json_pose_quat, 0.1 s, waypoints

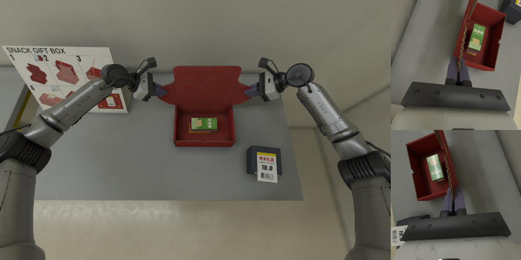R 590 -208 199, 11 74 -67, 99 -15 0, 2. L 590 131 200, 11 -73 -67, -99 -15 0, 2. Head 0 69. Camera 216 0 752, 36 0 -93, 0 -100 0
{"right": {"position": [0.590, -0.208, 0.199], "rotation": [0.267, -0.692, -0.596, -0.307], "gripper": 0.002}, "left": {"position": [0.590, 0.131, 0.200], "rotation": [0.265, 0.692, -0.596, 0.307], "gripper": 0.002}, "head": [0.001, 1.200]}

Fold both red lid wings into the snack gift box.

{"right": {"position": [0.575, -0.203, 0.199], "rotation": [0.219, -0.770, -0.491, -0.343], "gripper": 0.000}, "left": {"position": [0.575, 0.127, 0.199], "rotation": [0.218, 0.769, -0.492, 0.343], "gripper": 0.000}, "head": [-0.001, 1.200]}
